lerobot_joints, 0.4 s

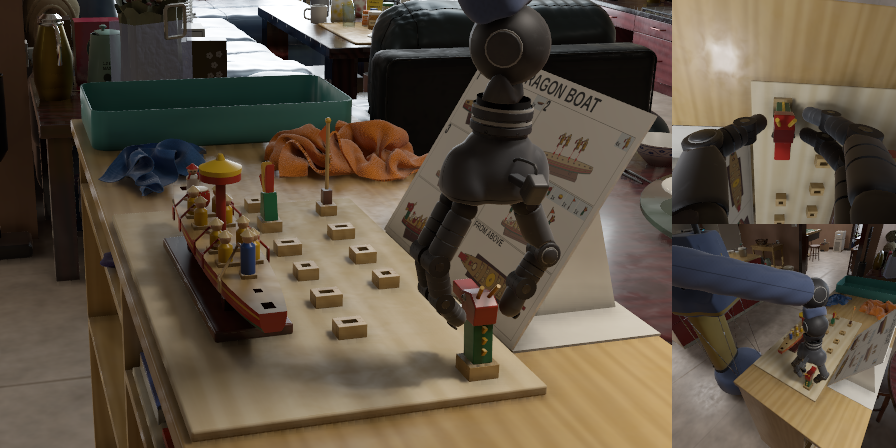R joints 119 49 -135 87 -71 21 -35, 807 -524 94, -4 1 -100, -93 36 4, 45, tips 0 -34 176, 15 34 178, -15 33 178. Torso joints 629. Camera 41 -1227 525, 60 73 -32, 78 -62 2
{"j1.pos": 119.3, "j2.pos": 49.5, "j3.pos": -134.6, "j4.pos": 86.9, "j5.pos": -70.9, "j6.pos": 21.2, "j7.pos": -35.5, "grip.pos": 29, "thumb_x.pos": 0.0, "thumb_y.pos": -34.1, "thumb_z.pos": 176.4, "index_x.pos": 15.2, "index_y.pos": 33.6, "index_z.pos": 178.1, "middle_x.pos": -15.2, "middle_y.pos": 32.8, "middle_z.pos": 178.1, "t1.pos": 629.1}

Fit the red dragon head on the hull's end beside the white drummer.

{"j1.pos": 115.0, "j2.pos": 50.7, "j3.pos": -131.0, "j4.pos": 86.2, "j5.pos": -71.2, "j6.pos": 18.4, "j7.pos": -36.1, "grip.pos": 23, "thumb_x.pos": 0.0, "thumb_y.pos": -29.7, "thumb_z.pos": 176.4, "index_x.pos": 15.2, "index_y.pos": 29.9, "index_z.pos": 178.0, "middle_x.pos": -15.2, "middle_y.pos": 28.8, "middle_z.pos": 178.0, "t1.pos": 629.3}
